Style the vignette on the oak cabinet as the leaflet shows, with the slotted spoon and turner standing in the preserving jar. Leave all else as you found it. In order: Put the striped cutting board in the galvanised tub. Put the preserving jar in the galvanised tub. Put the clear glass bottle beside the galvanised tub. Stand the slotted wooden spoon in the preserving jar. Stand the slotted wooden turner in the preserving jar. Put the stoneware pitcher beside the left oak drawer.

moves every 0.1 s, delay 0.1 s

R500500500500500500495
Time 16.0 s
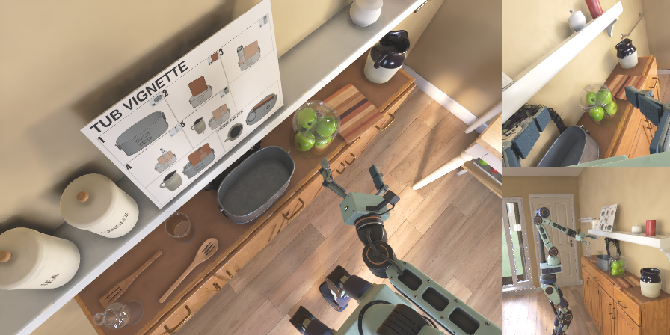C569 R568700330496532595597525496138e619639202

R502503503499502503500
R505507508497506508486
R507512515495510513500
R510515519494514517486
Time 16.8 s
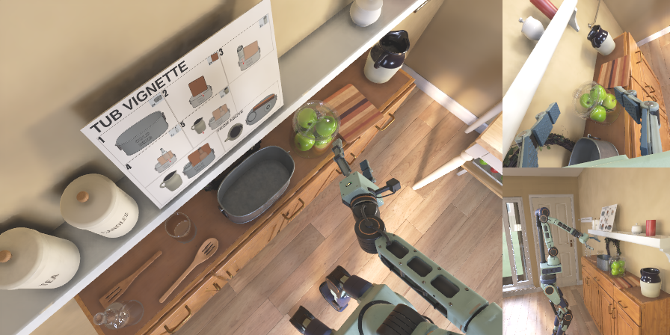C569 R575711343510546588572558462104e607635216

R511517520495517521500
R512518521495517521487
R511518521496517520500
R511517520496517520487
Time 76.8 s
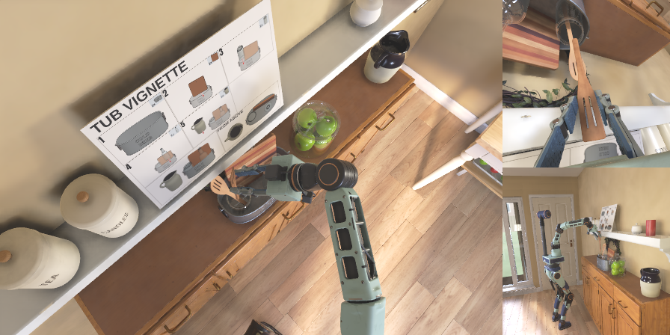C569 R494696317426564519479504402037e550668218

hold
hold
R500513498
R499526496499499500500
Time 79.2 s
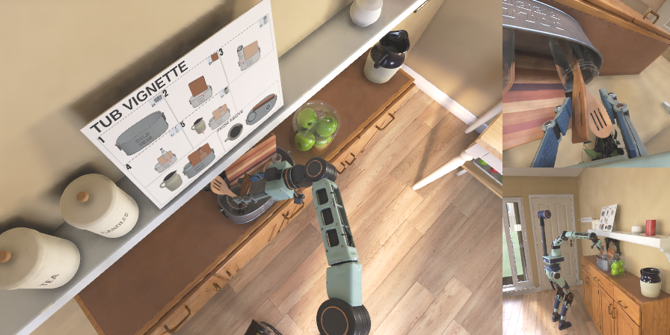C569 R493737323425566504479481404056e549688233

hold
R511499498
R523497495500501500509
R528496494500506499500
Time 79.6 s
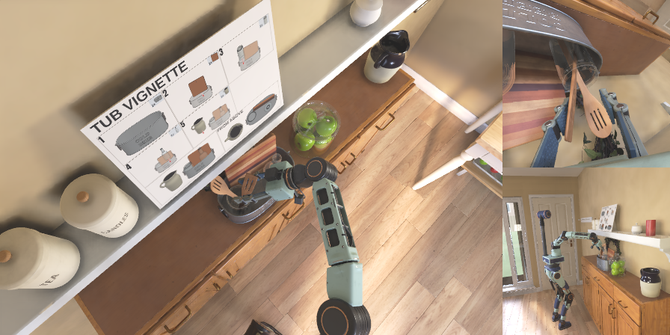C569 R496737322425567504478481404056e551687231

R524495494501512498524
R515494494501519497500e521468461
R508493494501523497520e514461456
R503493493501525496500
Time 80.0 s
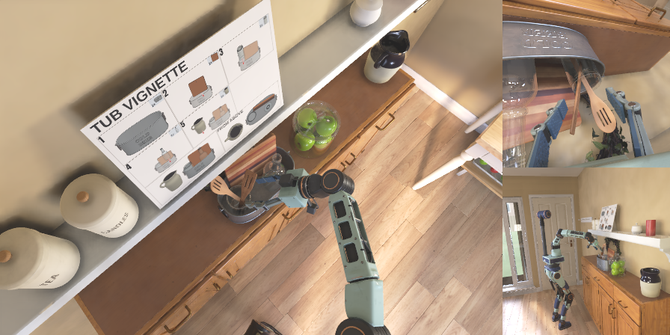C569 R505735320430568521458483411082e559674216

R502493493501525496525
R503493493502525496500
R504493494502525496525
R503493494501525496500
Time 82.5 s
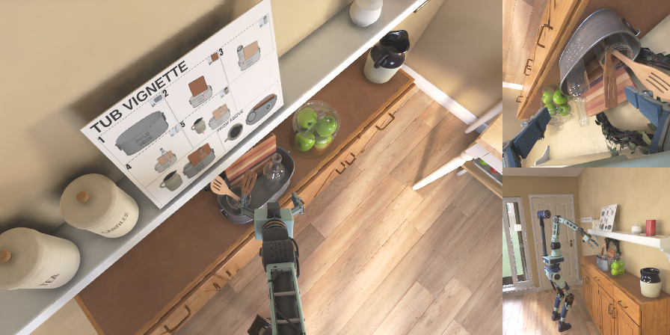C569 R515726315499572569400500499137e519637188

B490482500
B490480500
B489479500
B488477500
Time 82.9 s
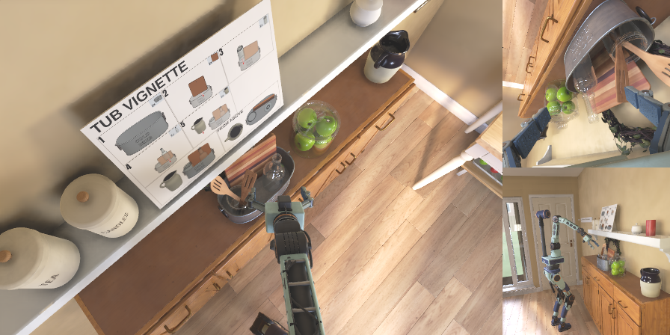C569 R523726320499572569400500499137e527637193

B487476500
B486474500
B485472500
B484471500
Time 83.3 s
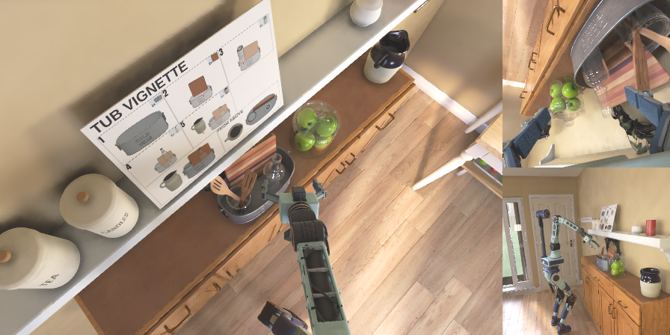C569 R533726326499572569400500499137e538637200

B483470500
B483468500
B483468500
B482466499
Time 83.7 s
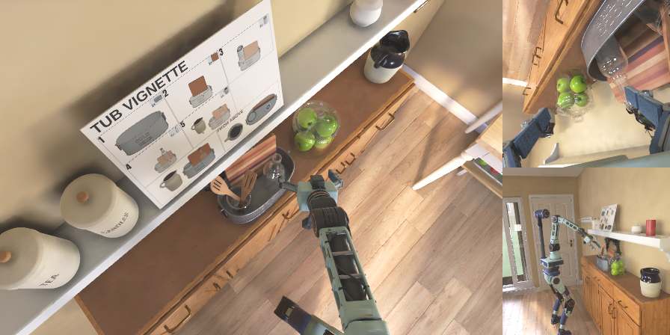C569 R546726335499572569400500499137e551637208

B481465499
B481464500
B480463500
B479462500
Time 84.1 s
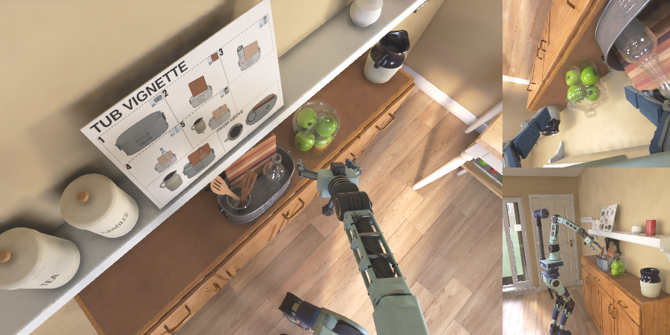C569 R561726344499572569400500499137e566637218

B479462500
B479461500
B479461500
B479460500
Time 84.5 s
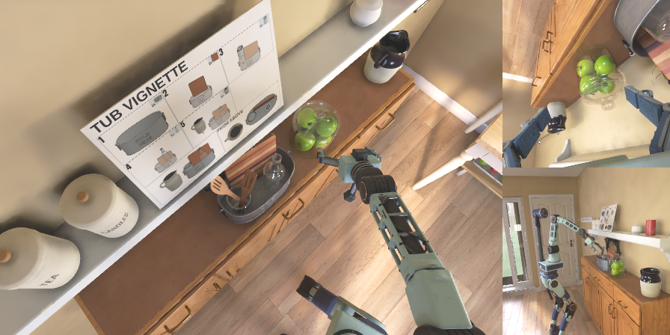C569 R578726354499572569400500499137e583637228

B478459500
B478459500
B478460500
B478459500
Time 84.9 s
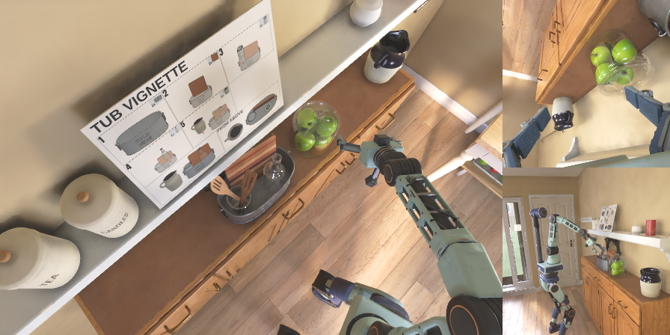C569 R594726365499572569400500499137e599637239

B478459500
B478459500
B478460500
B478460500
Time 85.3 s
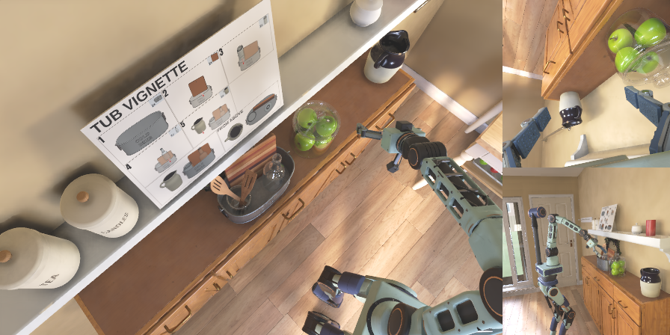C569 R611726376499572569400500499137e617637250

B479460499
B479461499
B479461500
B479462500
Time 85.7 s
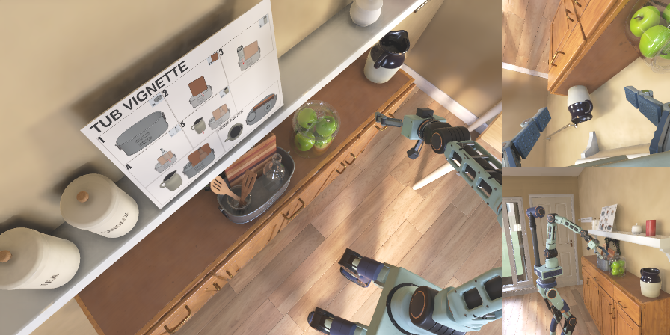C569 R628726386499572569400500499137e633637260

B480463500
B481464500
B481464500
B482466500
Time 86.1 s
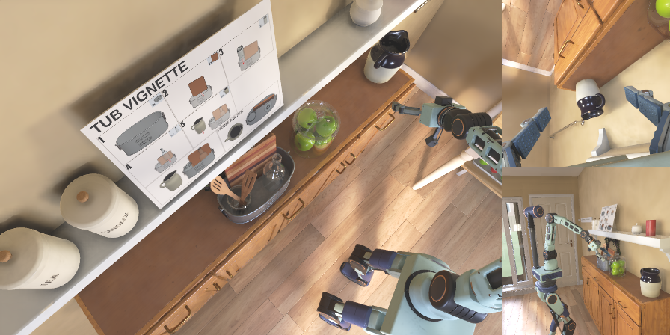C569 R644726396499572569400499499137e648637270

B482467500
B483468500
B483469500
B484470500
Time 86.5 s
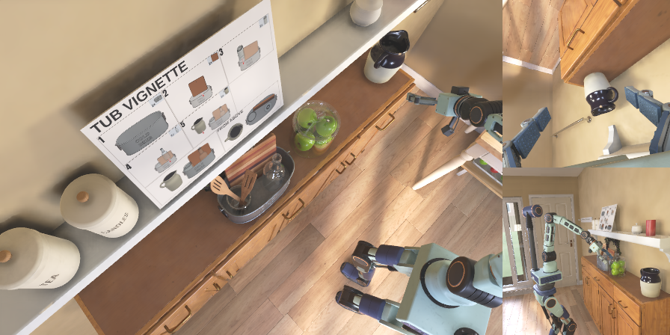C569 R657726405499572569400500499137e662637278

B485472500
B486473500
B486475500
B487477500
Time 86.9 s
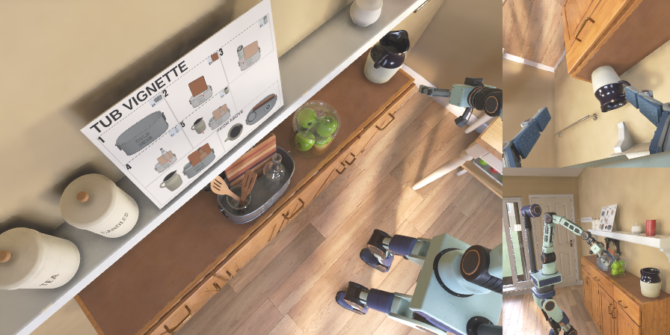C569 R669726412499572569400499499137e673637286

B488478500
B489480500
B490482500
B491484500
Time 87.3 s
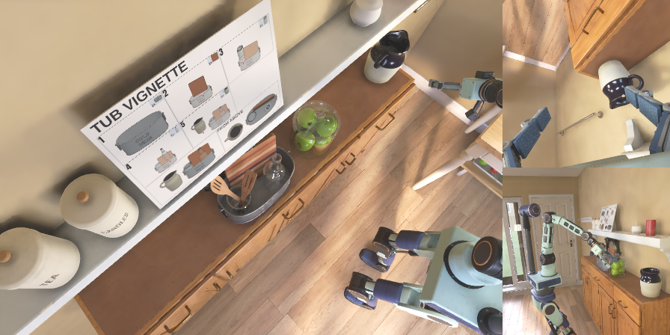C569 R678726418499572569400499499137e682637291

B492485500
B493487500
B494489500
B496491500
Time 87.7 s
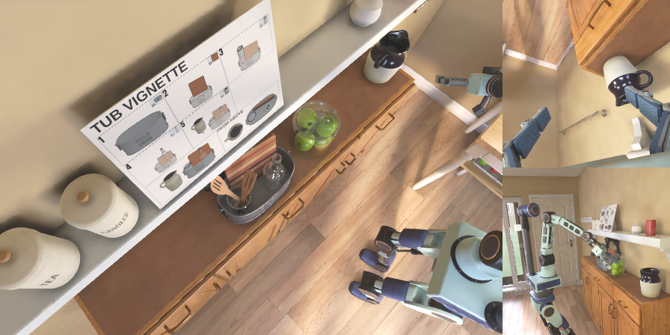C569 R684726422499572569400499499137e687637294

B497493500
B497495500
B498497500
hold
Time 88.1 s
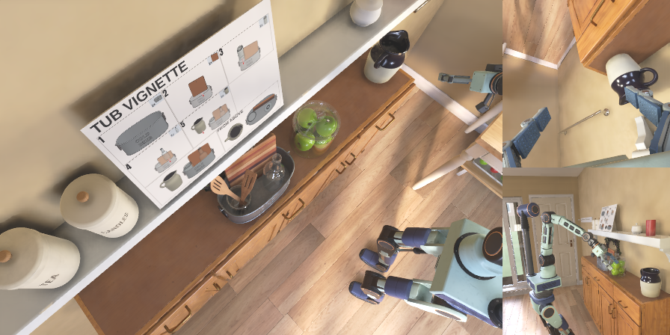C569 R686726423499572569400500499137e689637296

hold
hold
hold
R491502510
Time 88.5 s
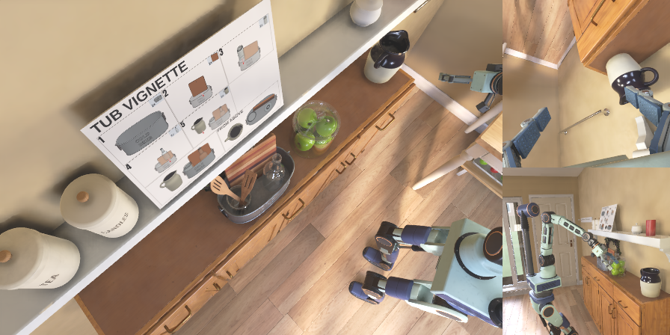C569 R686726423499572569400500499137e689637296

R480504520
R471507530
R466506536
R463507539
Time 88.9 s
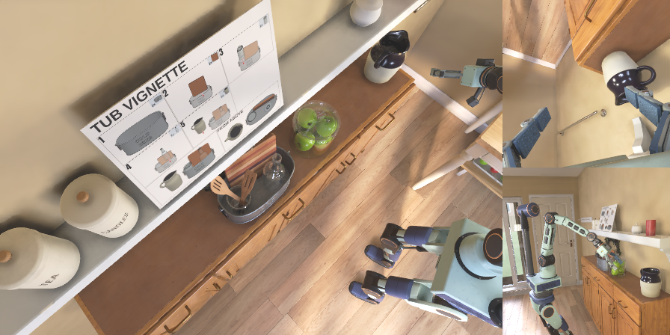C569 R677727433499572569400499499137e686641308

R462507539
R461507540
R462507539
R462507539
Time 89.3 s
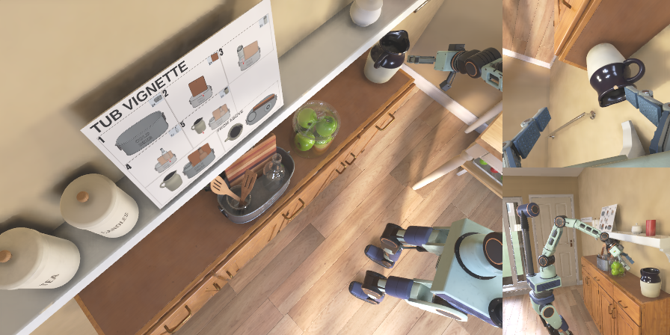C569 R661730451499573569400500499137e677650324

R465506537
R472505529501499500500
R481503520e492518518
R491501511e497510509
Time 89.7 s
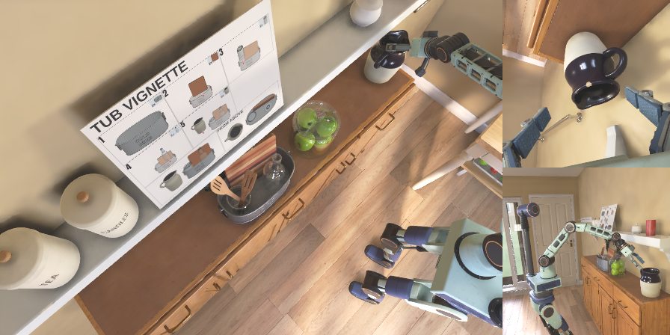C569 R647733465499573569400500499137e671661336

R497500504501500500500e500503503
hold
hold
hold
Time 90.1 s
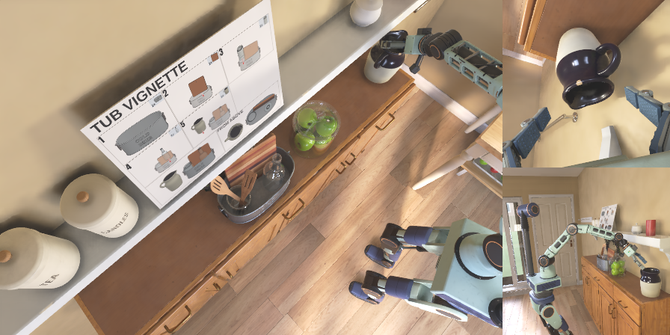C569 R645733467499572569400500499137e670662337

hold
R499509508
R498518516501501500500
R497526522500502500500
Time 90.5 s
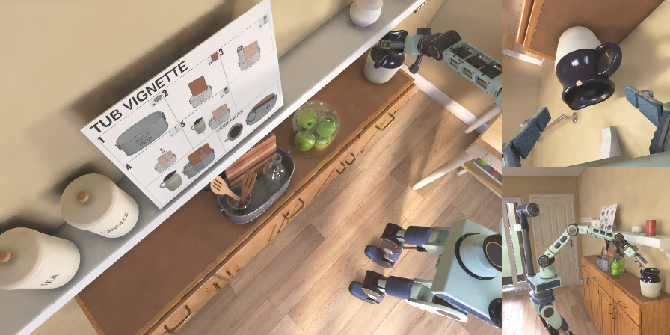C569 R645737470500572569400500499137e669665340

R497525523
R498521519501501500500
R499516515501501500490
R499509508
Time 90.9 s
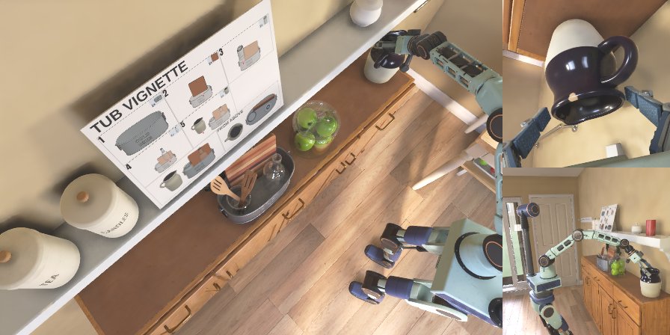C569 R644746479501572569400500501136e667676348

R500504504
hold
hold
hold
hold
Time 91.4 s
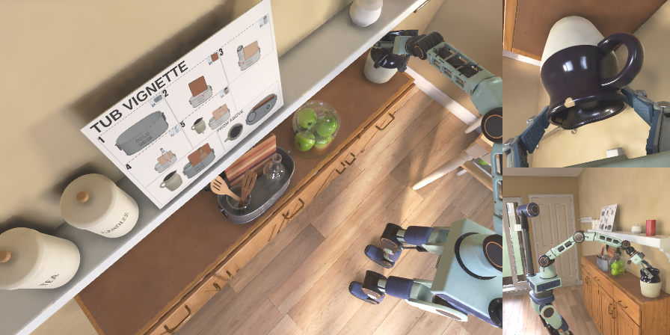C569 R644747480501572570400500501127e667677349

hold
R500500500500500500460
R500500500500500500460
R500500500500500500460
R500500500500500500460
R502501500500500500490
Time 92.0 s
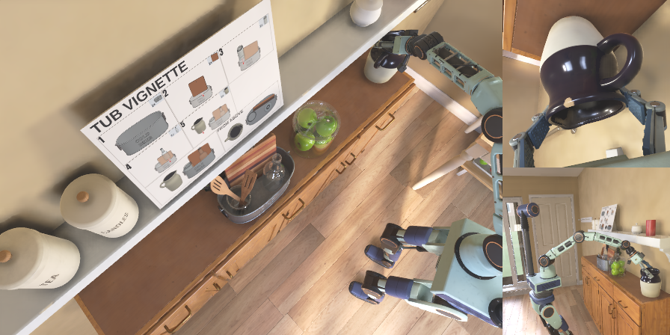C569 R644747479501572570400500501115e667677348

R502501500500500500490
R501496497500500500490
R499486491
R493479478
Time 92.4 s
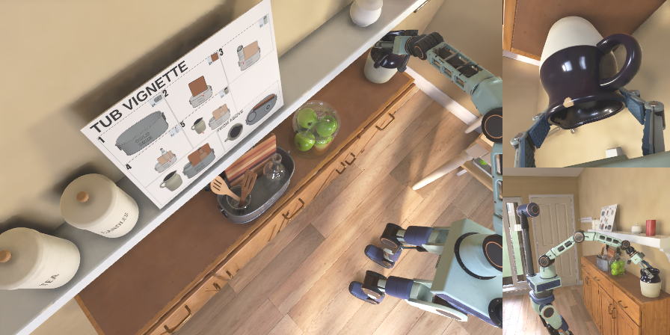C569 R644747479501572570400500501114e667675347

R486477462
R481478448
R483485445
R484489447
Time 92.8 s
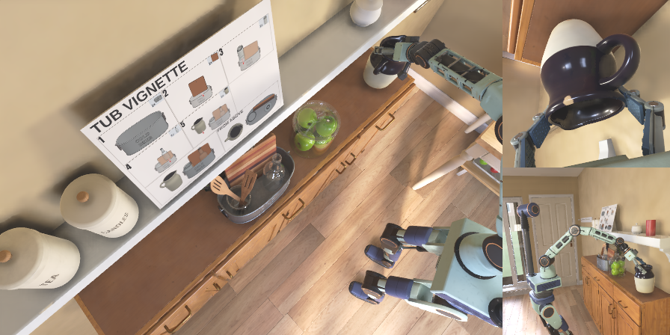C569 R639741464500571570400500501114e663662336

R484492446
R483492446e493477462
R483493446e495480464
R483494446
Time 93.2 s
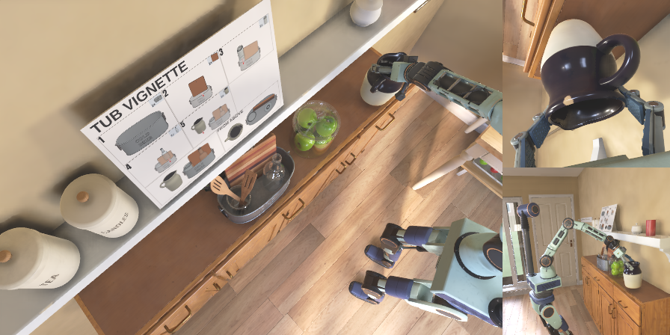C569 R631739439501571570400500501114e658648314

R482495446499501500500
R481495445
R482496447
R482496448
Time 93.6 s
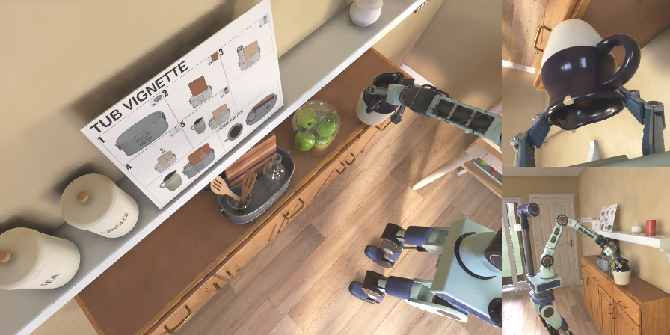C569 R623739416501572570400500502114e657642298

R480496447
R479496448
R479497449
R478497449
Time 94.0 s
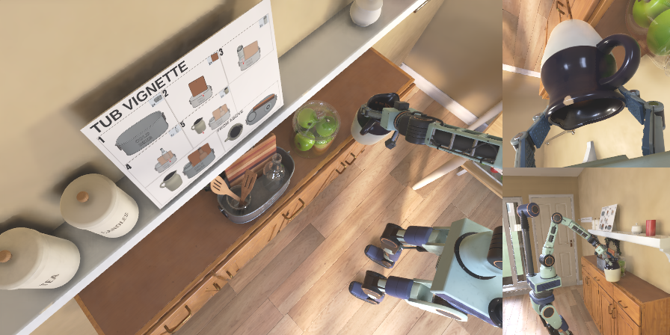C569 R614739393501572569400500502114e660639288

R476496448
R475496450
R474496450
R473497450500501500500
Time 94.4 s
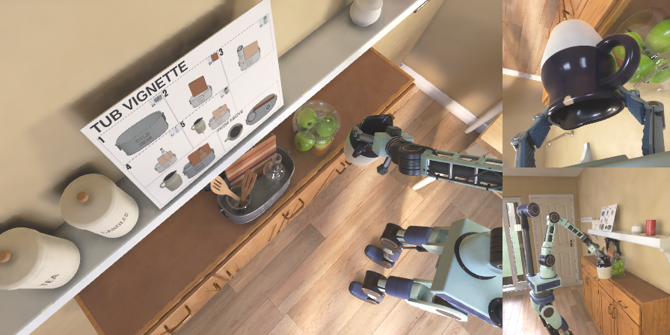C569 R604739372501572569400500502114e662637282

R472496451
R471496453
R470496452
R469496453501500500500
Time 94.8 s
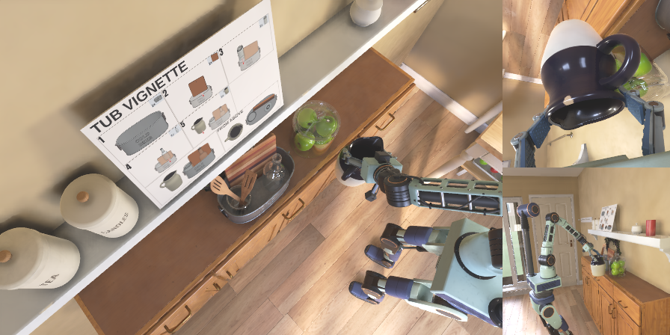C569 R592738351502572569400500503114e658638278

R468496452
R468496454
R468496454
R466496454
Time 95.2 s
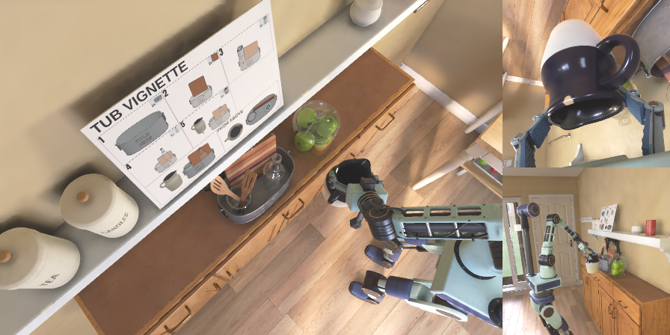C569 R578738331503572570400500504114e648642273

R466496455
R467496456
R467496456
R467497456500500501500
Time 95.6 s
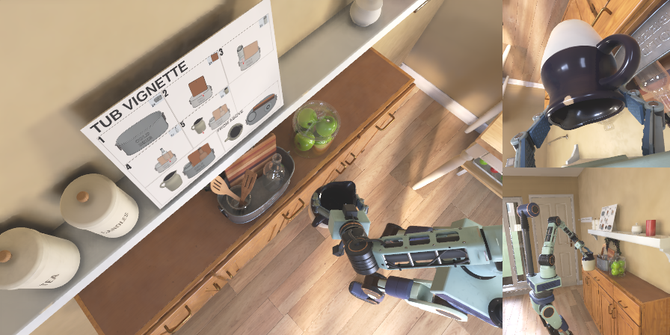C569 R563738312503572570400501504114e637648267

R468497458
R472497461e476519489
R479497471e483514492
R489496485
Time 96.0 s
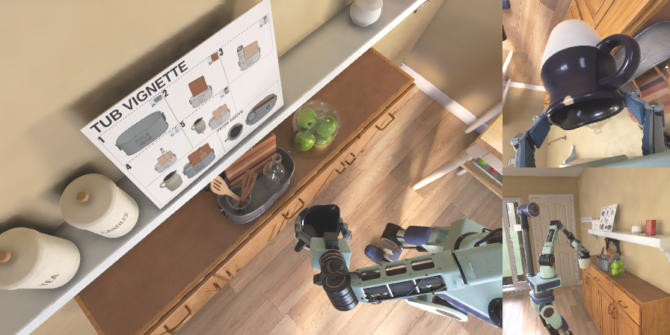C569 R549738294504572570400501505114e626656262

R496496494
hold
R501496500
hold
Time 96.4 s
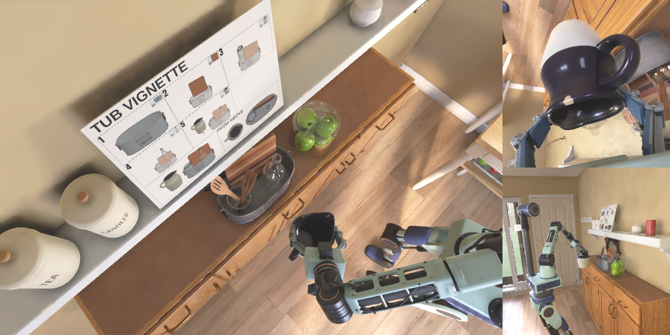C569 R547738292503571570400500504114e626657261

hold
hold
R501495500
hold
hold
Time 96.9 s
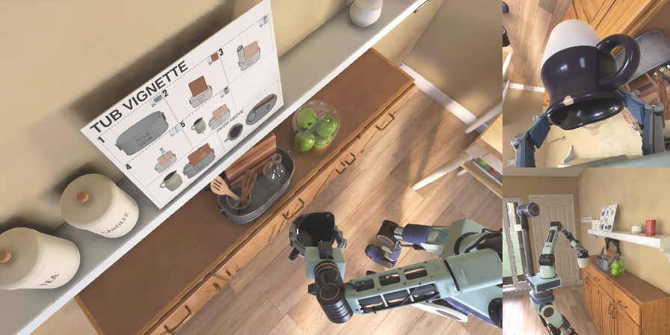C569 R547737292503572570400500504114e626656262

hold
hold
B503503500
B507508500
B513513500
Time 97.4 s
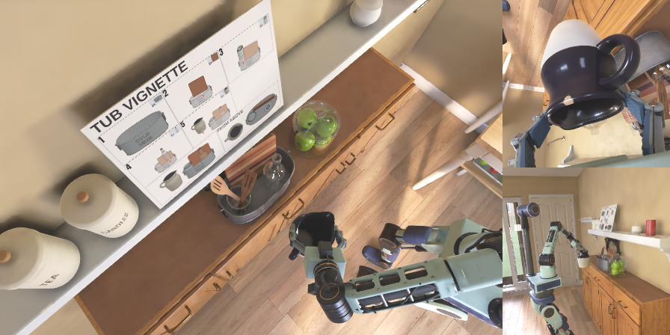C569 R546737292503572570400500504114e624656261

B518518501
B523523501
B527527501
B530530501
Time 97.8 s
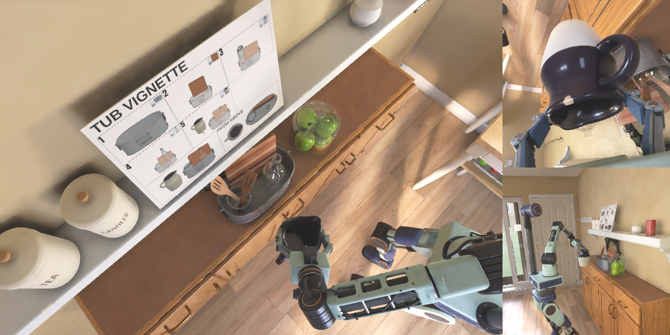C569 R533737288502572570400500504114e611656257

B532533501
B534535501
B536536501
B537537501
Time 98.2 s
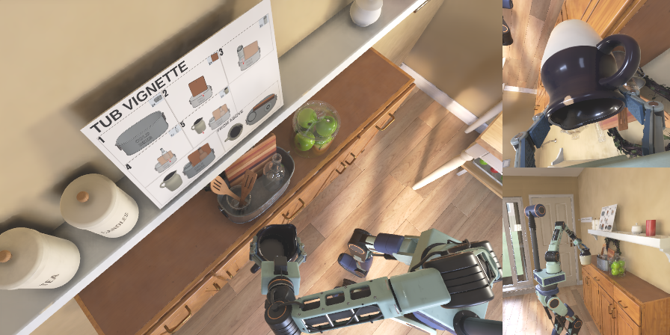C569 R513737281502572570400500503114e591656251

B536536501
B534535501
R502496499 B533533501
B530530501
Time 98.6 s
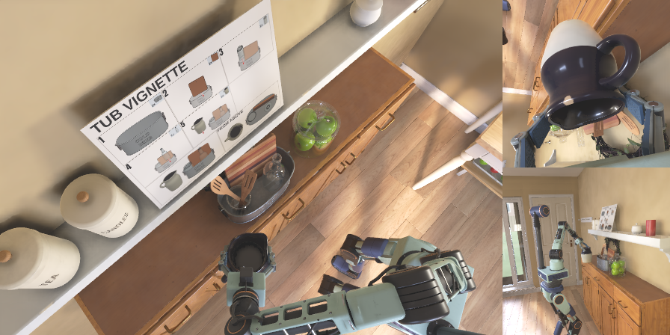C569 R492737275502572570400500503114e570656245

B526527501
B522522501
B518518501
B513513500
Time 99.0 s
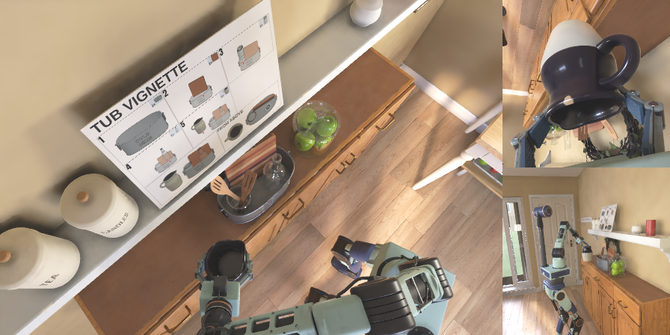C569 R478737270502572570400500503114e557656241

B507508500
hold
hold
hold
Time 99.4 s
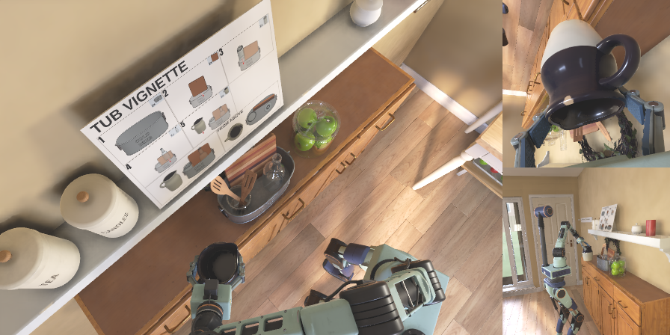C569 R476737269502571570400500503114e554656240

hold
hold
hold
R494498507
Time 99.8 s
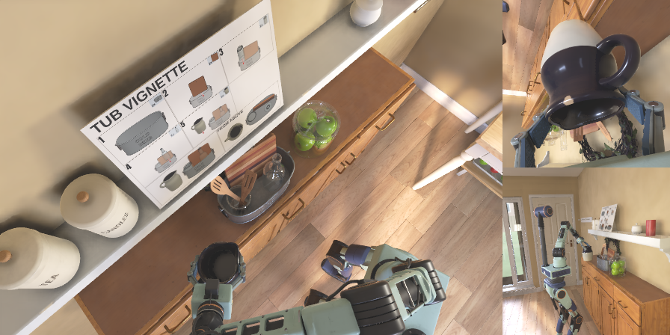C569 R476737269502571570400500503114e554656240

R485500517499500500500
R476502527498501500500
R471504533498500501500
R468504536498500501500
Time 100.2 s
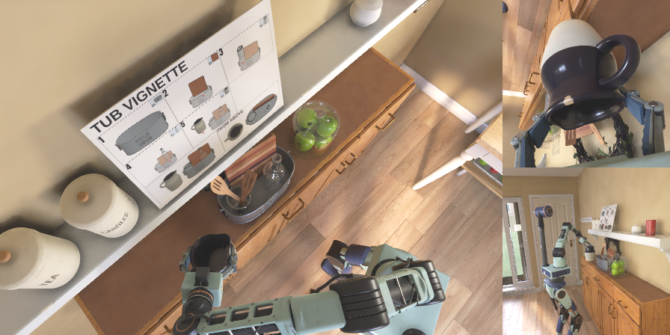C569 R468739278503573568400501504114e550660242

R469505534498500501500
R473509528
R480512520499499502500
R489511511
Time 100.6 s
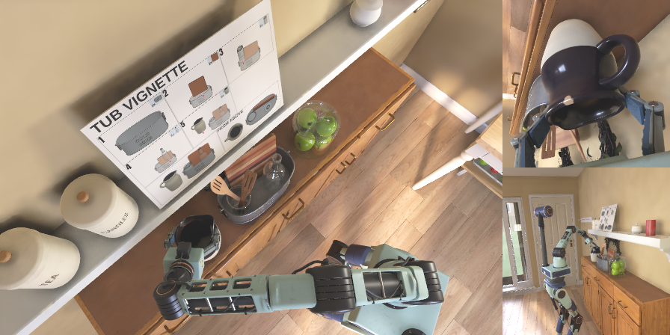C569 R454745293503575566400501504114e538673249

R495507505
R499502500500500500500
R500505500500500500523
hold
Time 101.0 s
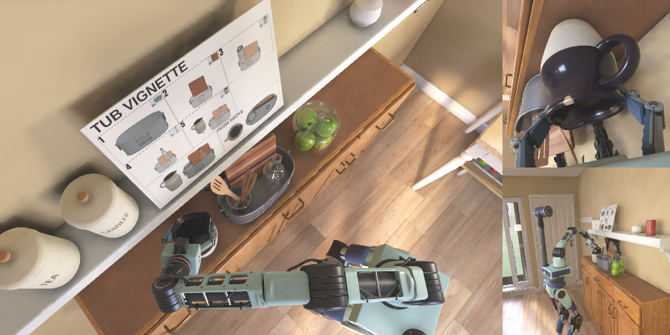C569 R453747294502575566400500504117e537675250

R500504501
hold
hold
hold
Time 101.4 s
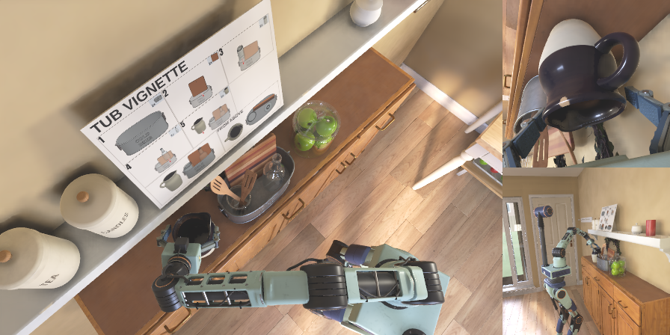C569 R453748295502575566400500504138e537675250

hold
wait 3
R500501499
hold
hold
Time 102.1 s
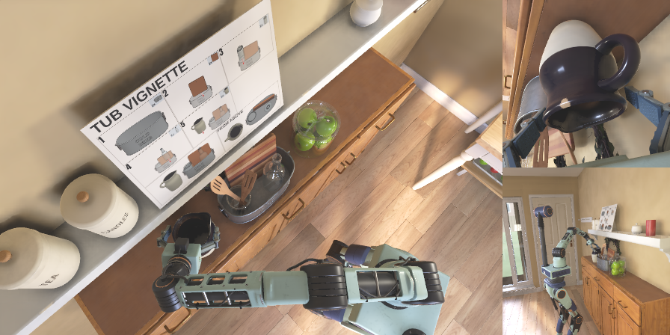C569 R453748294502575566400500504138e537675250

hold
R500490492
R499480484
R501473476
R503472473
